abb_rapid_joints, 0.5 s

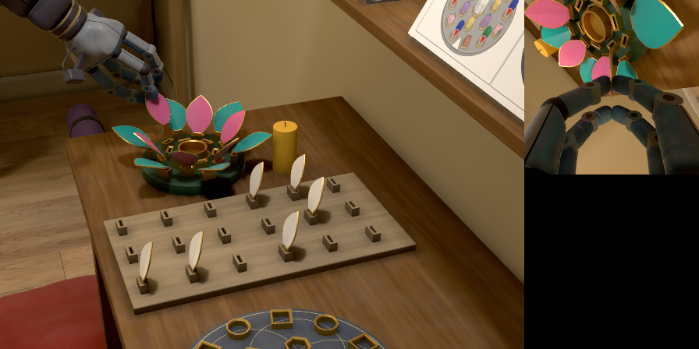R joints 35 25 103 -60 43 -45, 750 -478 119, -4 -69 -72, 58 57 -58, 0, tips 18 -6 147, 18 7 146, -18 6 146, -18 -6 146. Torso joints 198. Base. Camera -420 -248 678, 80 -29 -52, -34 -94 0
MoveAbsJ [34.7,25.4,103.2,-59.8,43.0,-45.2], vmax, fine, tool0;
g_MoveTo 0.0;
Set_thumb [18.2,-6.2,146.7];
Set_index [18.4,7.2,146.4];
Set_middle [-18.4,5.6,145.7];
Set_ring [-18.4,-6.1,145.7];
Set_torso [197.8];
Set_base [0.0,0.0,0.0];

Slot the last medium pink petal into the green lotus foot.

MoveAbsJ [34.6,26.1,104.2,-62.2,41.6,-43.4], vmax, fine, tool0;
Set_thumb [18.2,0.5,143.9];
Set_index [18.4,-2.2,142.3];
Set_middle [-18.4,-3.1,141.9];
Set_ring [-18.4,2.6,141.9];
Set_base [0.1,0.1,0.0];
